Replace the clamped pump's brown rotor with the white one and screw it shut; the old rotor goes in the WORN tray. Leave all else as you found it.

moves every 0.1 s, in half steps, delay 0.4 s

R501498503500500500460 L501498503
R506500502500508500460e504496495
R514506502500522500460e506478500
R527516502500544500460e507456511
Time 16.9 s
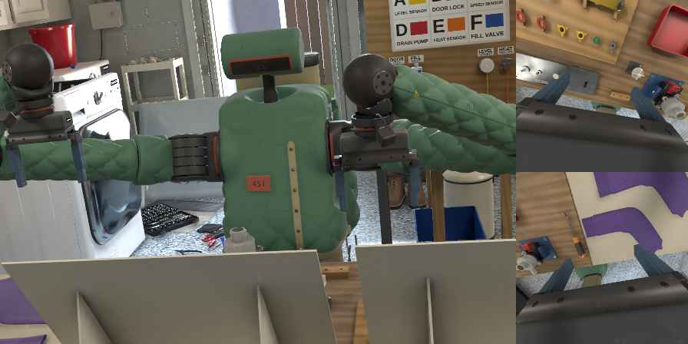C516 R393581562500600500401500513110e322581651 L541600535500600500401500513110e640599590

R539526502500564500471e512438516
R546534502500580500500e515448507
R549536503500588500500e516472490
R550540501498590499500e515490478
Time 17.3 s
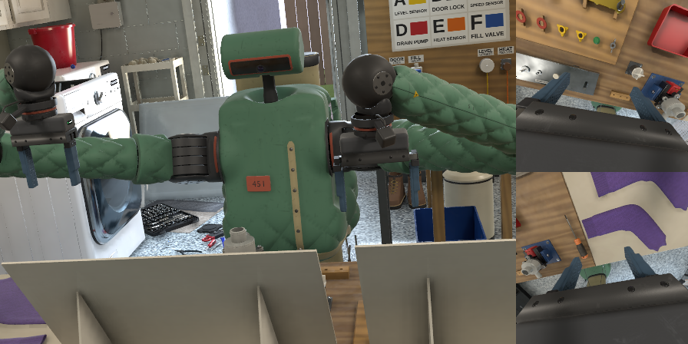C516 R394582562500600500403500523067e322579652 L541601535500600500401500513110e640599590

R552542500498592499500e517492474
R552540502500592500500e516490476
R552540502500592500500e519488473
R547540502500590500500e519490474
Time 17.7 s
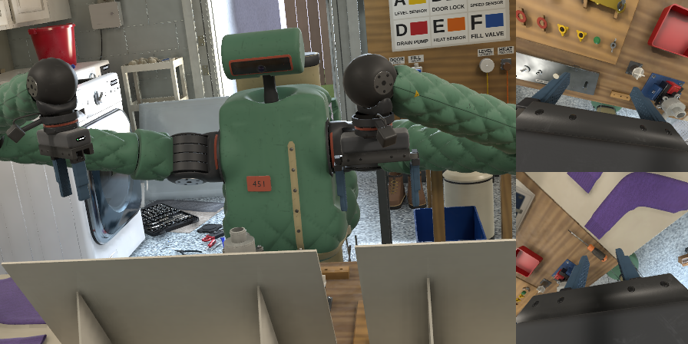C516 R404590562500600501431499572049e324569655 L541600535500600500401500513110e640599590

R543544503498592499500e518492476
R539548502500594500500e516494476
R533546502500592500500e515494478
R527550502498592499500
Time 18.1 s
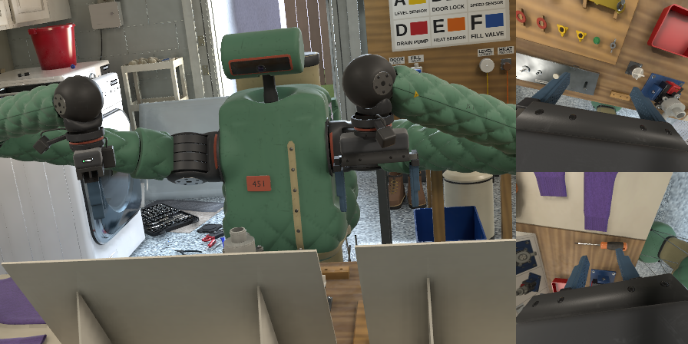C516 R414599562500600500488500599049e326566651 L541601535500600500401500513110e640599590

R522552503498592499500e507516477
R518556502500594500500e508516475
R513558500500594500500e509510478
R508558502500590500500e507506485
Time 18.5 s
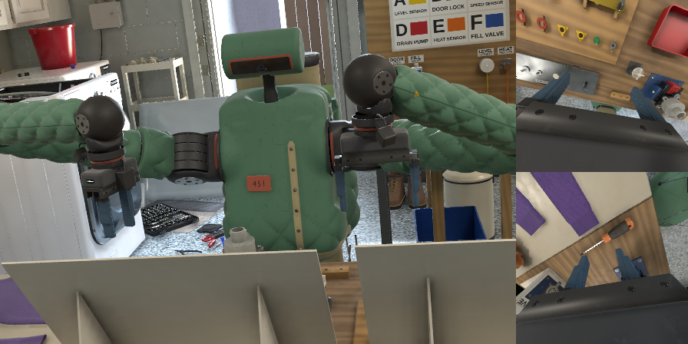C516 R421609562500600500552500586049e329564648 L541601535500600500401500513110e640599590

R505554504498584499500e504508487
R501544503498568499500e504508489
R499532502500548500500e506506487
R499518502500528500500
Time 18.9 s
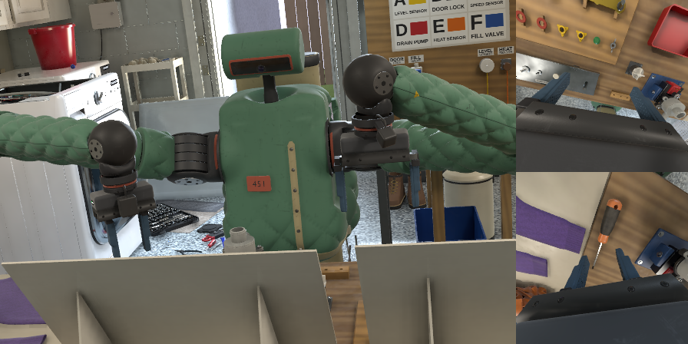C516 R425621562500600500593500536049e330565646 L541601534500600500401500513110e640599590

hold
hold
hold
hold
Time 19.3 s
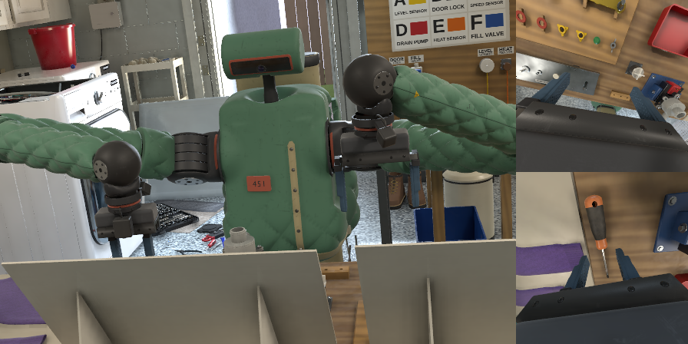C516 R425630562500600500600500493049e330566645 L541601535500600500401500513110e640599590

hold
R499494504
hold
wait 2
R501510503
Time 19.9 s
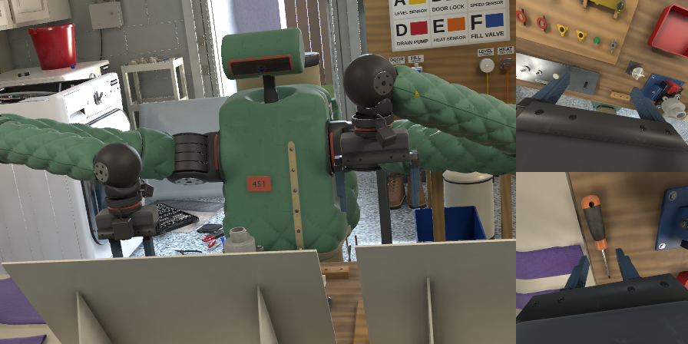C516 R425631562500600500600500491049e330566645 L541601535500600500401500513110e640599590

R501524503500502500500
R499536502
R499540502
R499542502
R499540502
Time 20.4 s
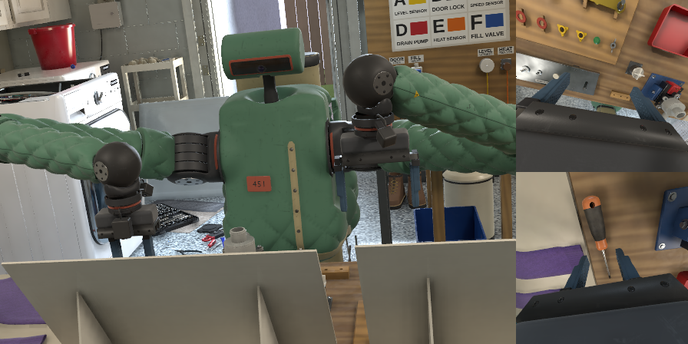C516 R425631562500600500600500491049e330566645 L541601535500600500401500513110e640599590

R499534504e505514485
R501526504e504510487
R501514503e506506487
hold
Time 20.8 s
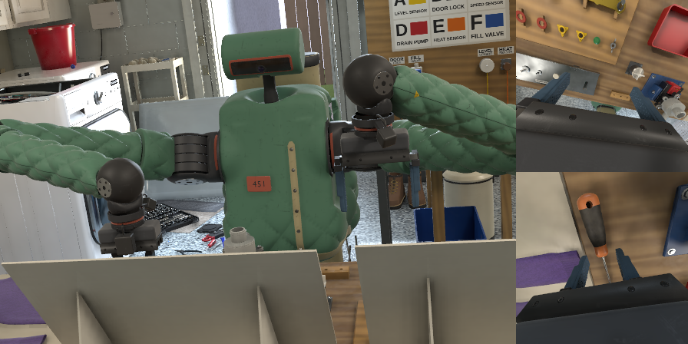C516 R425639562500600500599500490049e329570644 L541601535500600500401500513110e640599590

hold
R499496502500500500462
hold
hold
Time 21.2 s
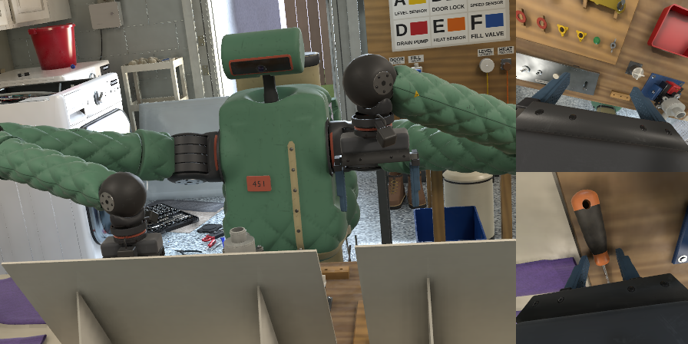C516 R425645562500600500599500490049e329571643 L541601535500600500401500513110e640599590

hold
hold
hold
hold
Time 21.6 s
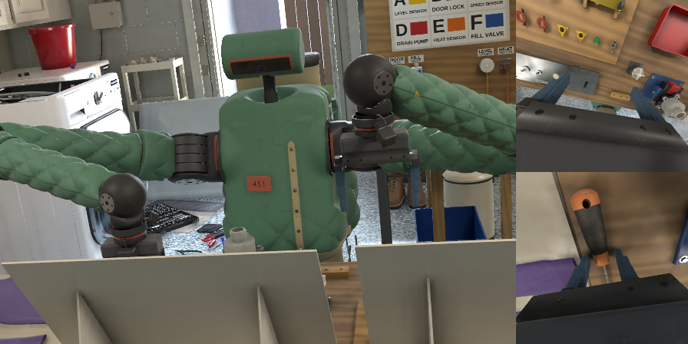C516 R425646562500600500599500490034e329571643 L541601535500600500401500513110e640599590

hold
R502494501 L499494502
R502486501e506494489 L499486502e494494494
R499474502e506482489 L501474503e494480494
R499460504e503468490 L501460503e495468494
R501450504e505460491 L501452504e494460494
R501442503e505456491 L499442504e490456493
R500444500e505458491 L499444502e490458493
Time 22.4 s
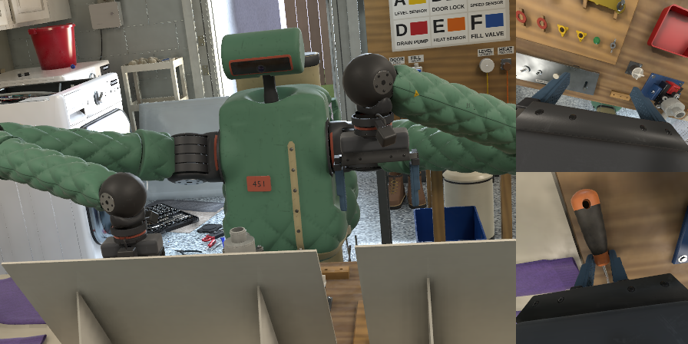C516 R425645562500600500599500490026e329571643 L541600534500600500401500513110e640599590

R500448500e506458489 L499448502e492460493
R499454502e506460489 L501456503e494462494
R501454503e506460489 L501454503e494460494
R501452503e506460489 L499452502e494460494
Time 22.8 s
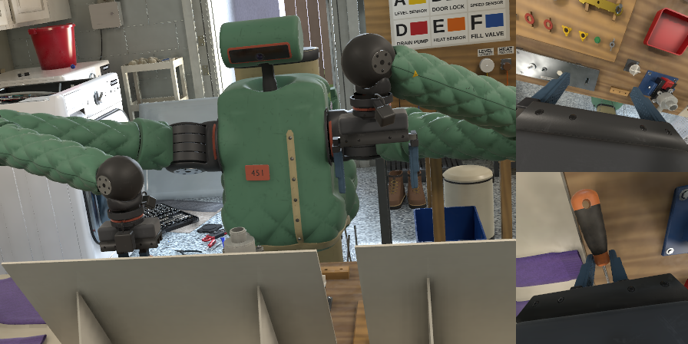C516 R425636563500600500599500490026e329562643 L541591535500600500401500513110e640590590

R501452503e506460489 L499452502e492460493
R499454502e506462489 L499454502e494462494
R499456502e506462489 L501456503e494462494
R499456502e506462489 L501456503e494464494
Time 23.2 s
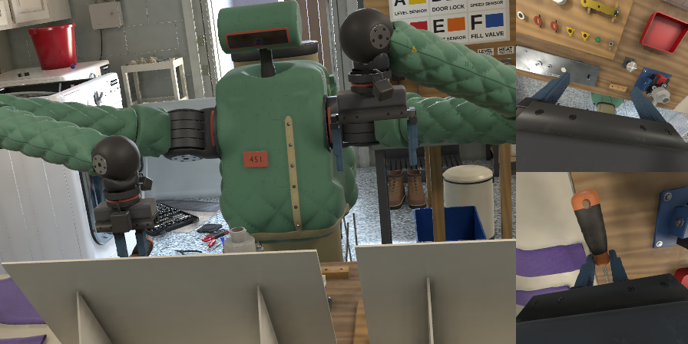C516 R425626562500600500599500490026e329553643 L541581535500600500401500513110e640581590

R499452502e506460489 L501454503e494462494
R501454503e506462489 L499454504e492462493
R501458503e506464489 L499456504e492464493
R501458503e506464489 L499456502e492464493
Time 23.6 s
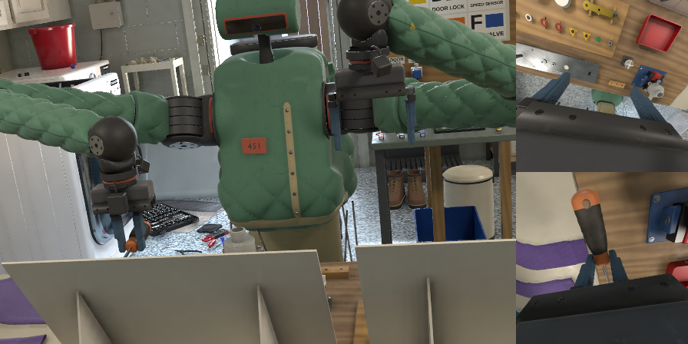C516 R425617562500600500599500490026e329544643 L541572535500600500401500513110e640572590

R499458502e504466489 L501460503e494466494
R499458502e504464489 L501460503e494466494
R499464502e506464487 L499464502e495466494
R501474503e506474487 L499474504e494476494
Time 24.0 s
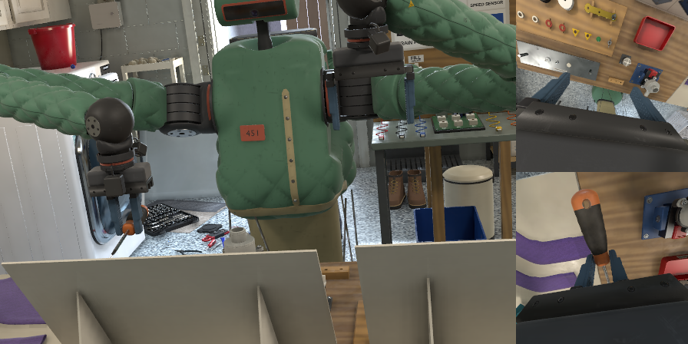C516 R425608562500600500599500490026e329535643 L541563535500600500401500513110e640563590

Re506490487
hold
hold
hold
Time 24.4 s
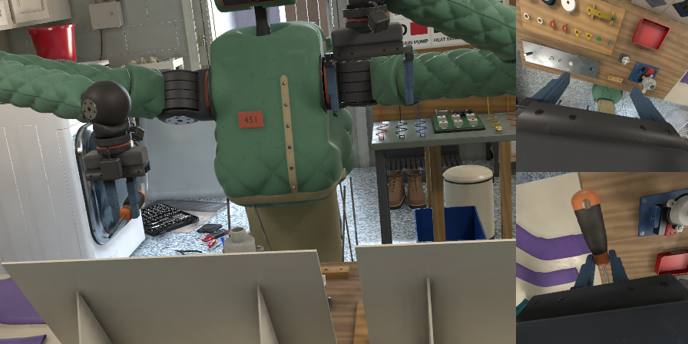C516 R425601562500600500599500490026e329527643 L541556534500600500401500513110e640555590

hold
R505496510499512496500 L490498512499512502460e498490499
R511496518499524489500 L479500521500526506460e503476505
R521496528500540479500 L462502534499546510460e505462510
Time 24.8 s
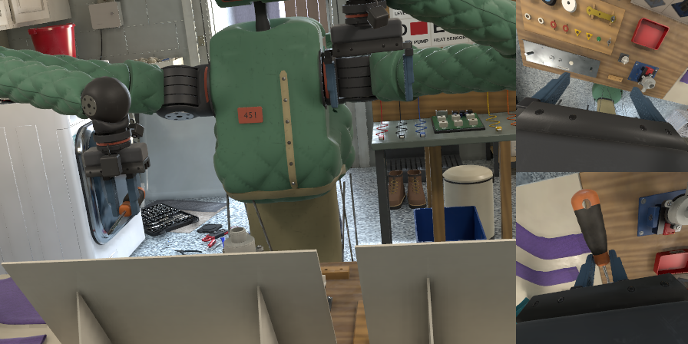C516 R425600562500600500599500490026e329526643 L541555534500600500401500513110e641553590

R526498536501554471500 L446504546498562514462e503460509
R531498541505564466500 L434506555496574518500e497480501
R531496541509566465500 L429506559495580522500e489514488
R535498542513566464500 L426510561491586522500e483534480
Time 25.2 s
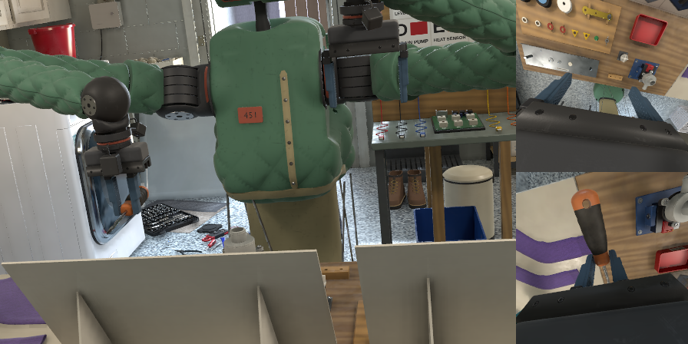C516 R426600563503600500598497482026e328526644 L539555536498600500402498521093e641551591

R537498543516566463500 L427512559488586524500
R537496543520564462500 L429510559485584522500
R534494544525562462500 L428508561483582522500
R534494544529560461500 L428508563480582523500e470542474
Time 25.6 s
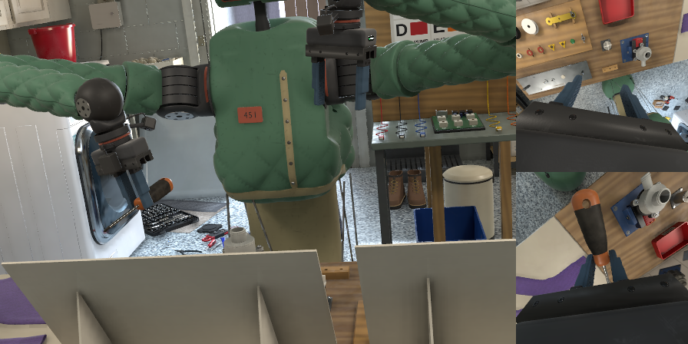C516 R432600571524597497580479444026e322531652 L526557546487599501425489565070e642546593

R532494544531558462500 L428510561478582524500e472540476
R533496542533554462500 L428510561473580525500
R532496539532546464500e485526529 L428508561469580524500
R524494529527534473500 L431508560467578525500
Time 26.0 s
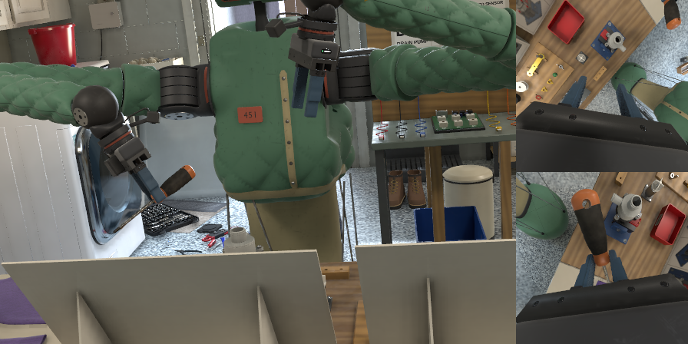C516 R439600579546588494539473412026e316537662 L511560558473596503478491597055e638553588

R517494520519522481500 L429510559464578526500
R509496511509510490500 L433514554462574526500
L432520550461574525500e457558476
L431526545458574527500e454558479
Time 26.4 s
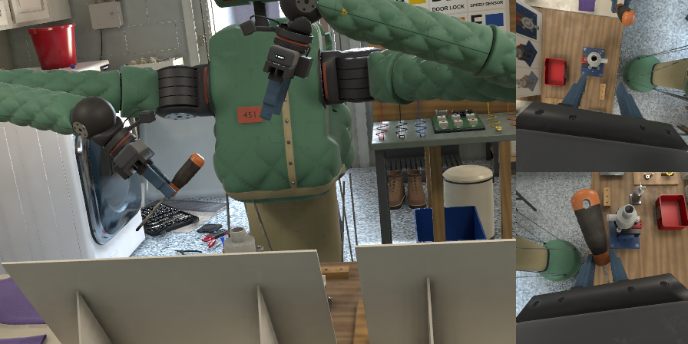C516 R445600588565576491498490401026e311543670 L496562570460592505534510594055e633561584

L436534536456570526500
L440538529454564525500
R503498503 L450538520459554523500
L462530513469542518500
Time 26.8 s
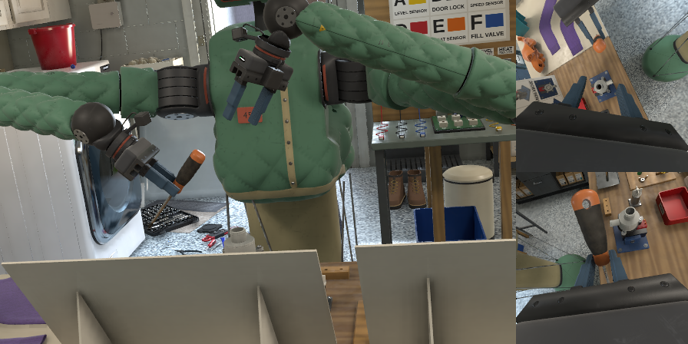C516 R447599590571570490487500401026e310544673 L481565581447585506572540557055e624571579

L477522507479526512500
L491510503489512507500
hold
hold
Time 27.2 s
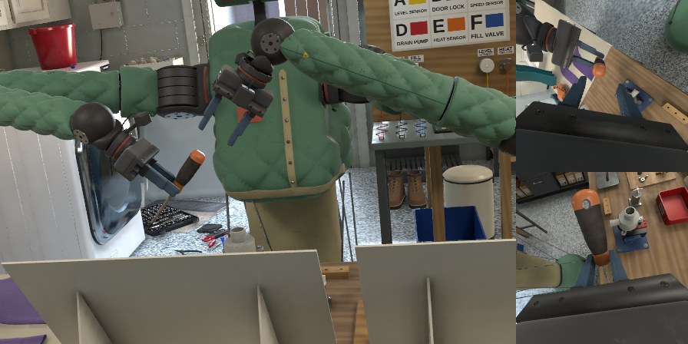C516 R447599590570570490487500401026e310544673 L468573587437577508578563506055e617583576

L504496501500500500500
hold
L501498503
L501498503
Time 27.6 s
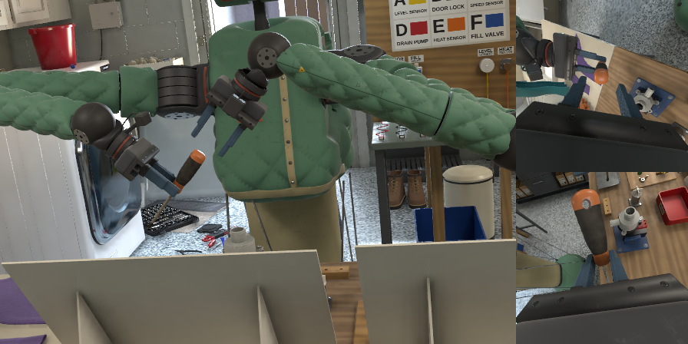C516 R447599590570570490487500401026e310544673 L465576588434574509574567490055e615588576

hold
R504496501 L503496503
R506496502 L505494504
hold
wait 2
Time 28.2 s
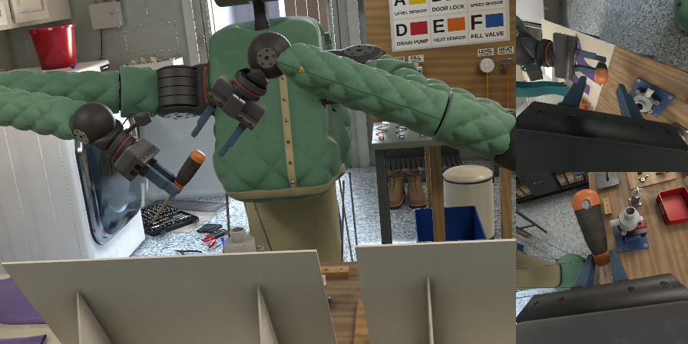C516 R447599590570570490487500401026e310544673 L465577588434575509574567490055e615588576

L490510505
L477524507498500499500
L460544508
L451556510
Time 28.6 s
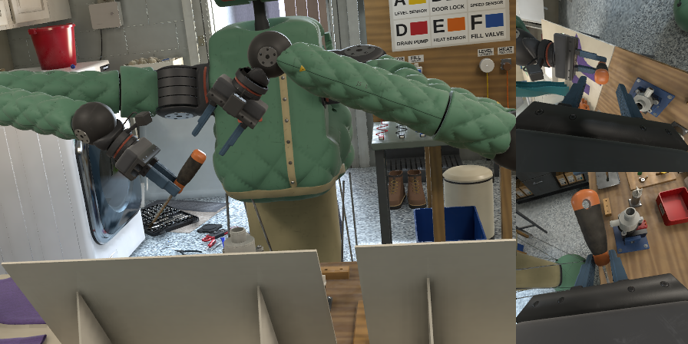C516 R448599590570570490487500401026e310544672 L465576588434575509574567490055e615588576

L446560510
L451556510
L462542509
L477528507
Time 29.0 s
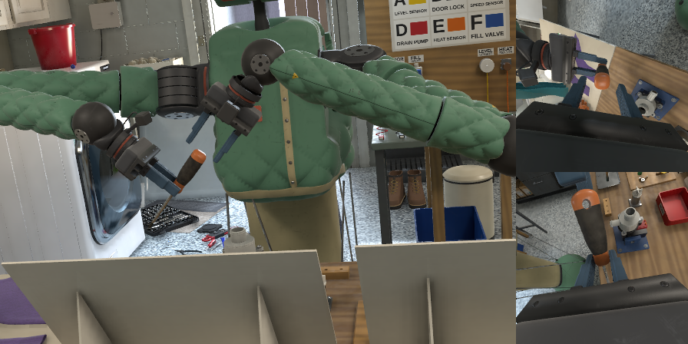C516 R448599590570570490487500401026e310544672 L461581588434575508574566490055e611590575

L486514504
L491512503
hold
hold
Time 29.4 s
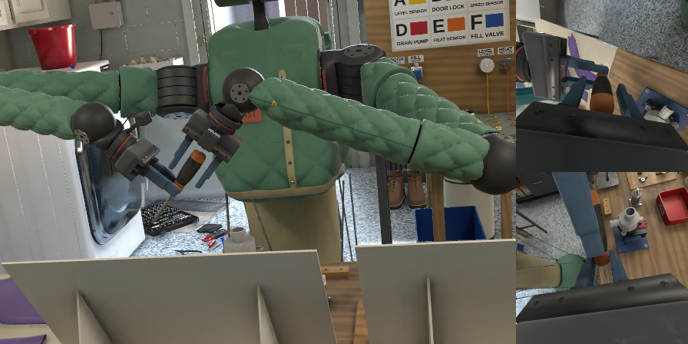C516 R448599590570570490487500401026e311544672 L450593590434575509574566490055e602597573

hold
L501498503500500500460
L501498503500500500460
L501498503500500500460
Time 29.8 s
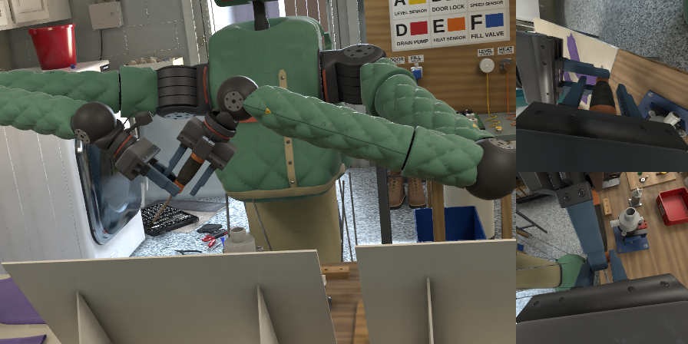C516 R448599590570570490487500401026e311544672 L448596590434575508574566490055e600599572

L503496503500500500470
hold
hold
hold
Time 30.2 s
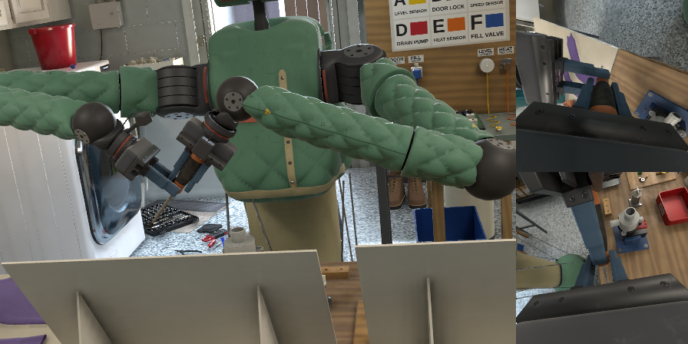C516 R448599590570570490487500401026e311544672 L447596590434575508574566490029e600599572

hold
R504498501500500500529
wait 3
R501498503
hold
R497492503
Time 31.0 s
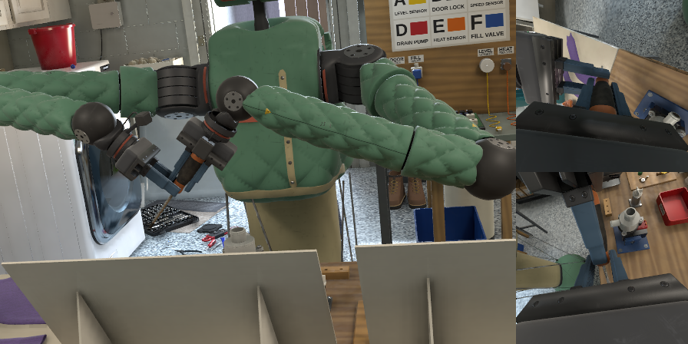C516 R448599590571570491487500401037e311544672 L448596590434575508574566490029e600599572

R486480504
R470464507 L508490501
R457450510 L520478498501498498500e513484500
R455448509 L531472489506490489500e512464495
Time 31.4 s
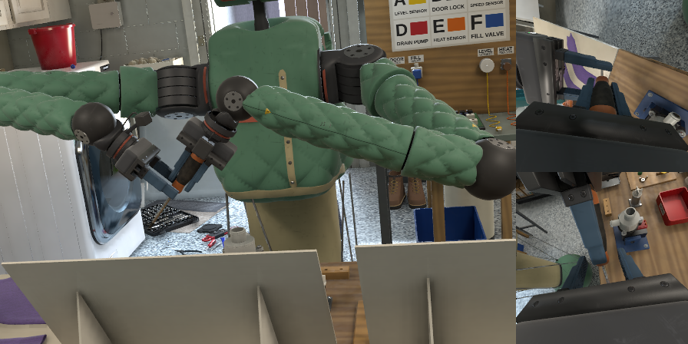C516 R448599590571570491487500401055e311544672 L448596590434575509574566490029e600599572

R466456508 L536474478512480475500
R480474504 L540478466516470463500
R491488501 L540480460518462457500
L540482458514458454500
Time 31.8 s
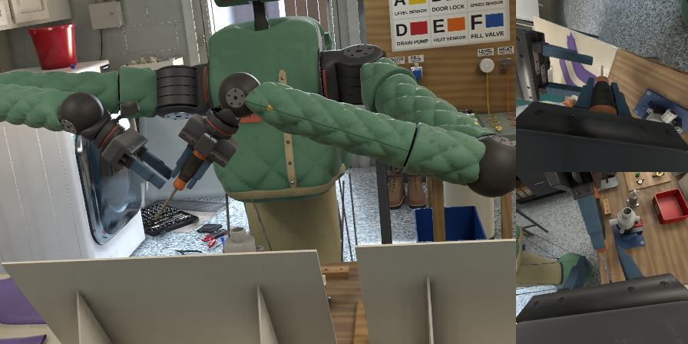C516 R440592591571570490487500401055e308545679 L450594590435576508575565491029e601597572

L542482459513456452500
L542480459509454452500
L544478459506452454500
L539486462501456456500e469430490
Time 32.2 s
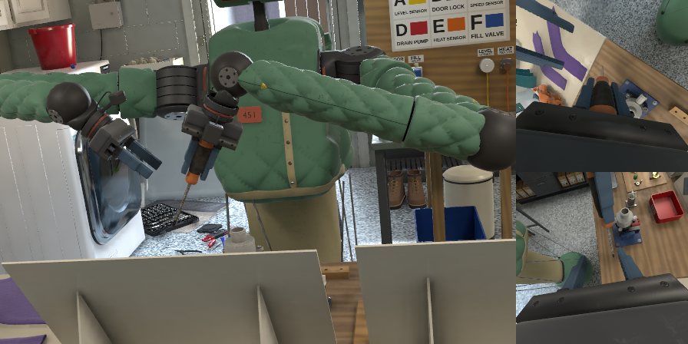C516 R436588592571570490487500401055e307546684 L457590582455589505588544516029e601584570

L533502468499462464500e480424496
L524518478498474474500e492436499
L516528490500486487500e494476500
L507524498e496502499
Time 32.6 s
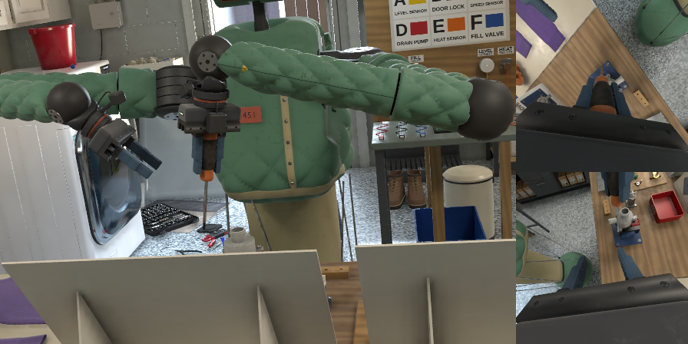C516 R436588592571570491487500401055e307546684 L465587574485599502587513547029e595568567

L504514501e494512498
hold
hold
hold
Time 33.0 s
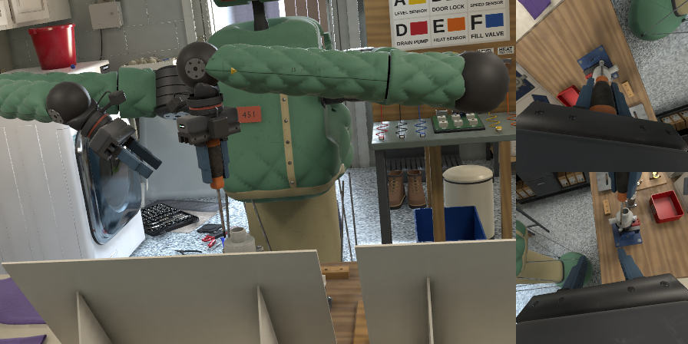C516 R436588592571570490487500401055e307546684 L469591570500600500580500560029e594556567

hold
L499500504
L498504506497508501500
L501506504497544501500
L503504503500586500500
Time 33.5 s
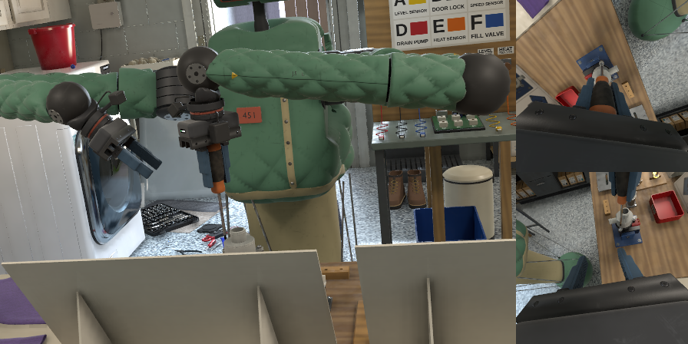C516 R436588592571570490487500401055e307546684 L469592570500600500580500560029e594556567

L503504503500610500500e490522497
L503506503500616500500
L503506503500614500500
L504508501500614500500e492524498
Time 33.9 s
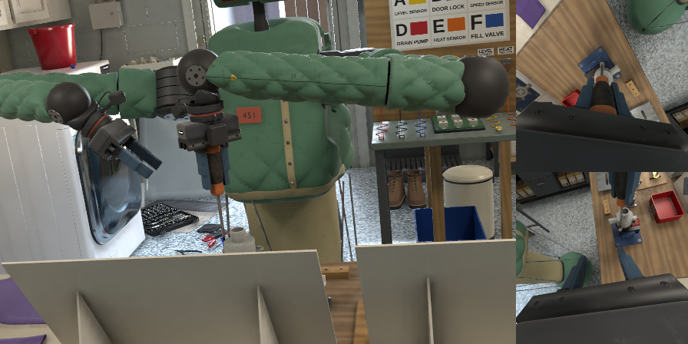C516 R436588592571570491487500401055e307546684 L469594570500600499590501544029e593557566

L504504501498614499500e494516498
L503502503500616500500
L503502503500590500500
L501502503502508501500
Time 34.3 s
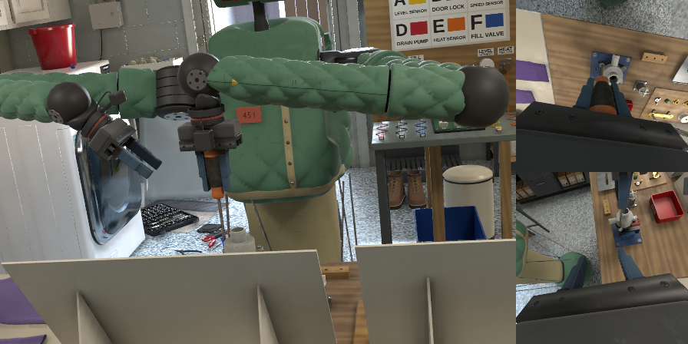C516 R436588592571570490487500401055e307546684 L469595570500600500594500465029e593562566

L501502503502428501500e496500499
L501502503501392503500
L501502503499384502500
L501502503500382500500e496496499
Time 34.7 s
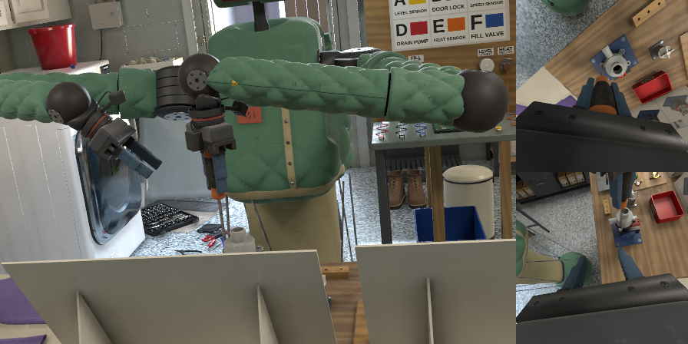C516 R436588592571570490487500401055e307546684 L469595570500600499552499415029e593564566

L501500503502384501500
L501500503502384501500e500488500
L501500503499386502500
L501500503500386500500
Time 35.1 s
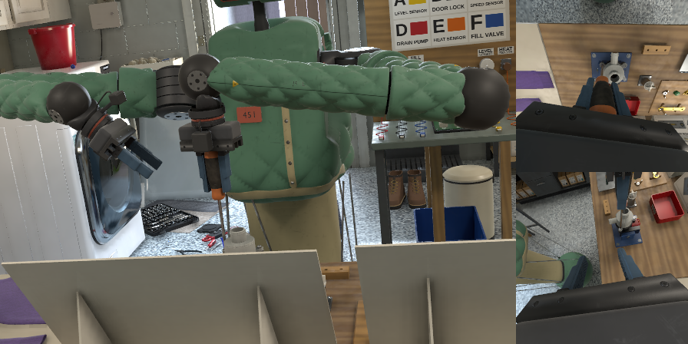C516 R436588592571570491487500401055e307546684 L469596570500600499596500471029e593563566

L501500503500384500500
L502500501502386501500e498494499
L502500501501384503500
L502500501499384502500
